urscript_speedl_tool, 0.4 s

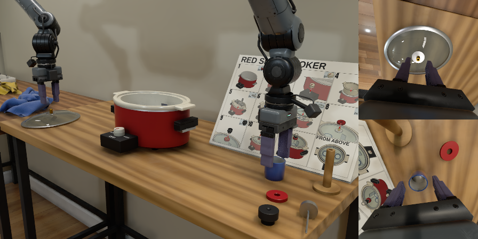R 232 314 810, 0 100 0, -68 0 -73, 72. L -488 286 1327, 0 100 0, 68 0 73, 40. Base. Camera 369, 0 26 96, 100 0 0

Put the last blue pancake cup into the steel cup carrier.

speedl(in_tool([-0.002, 0.001, 0.050, 0.00, 0.00, 0.00]), a=5) # right
rq_move(61) # right
speedl(in_tool([0.000, 0.000, 0.000, 0.00, 0.00, 0.00]), a=5) # left
rq_move(147) # left
set_base([0.000, 0.000, 0.000])
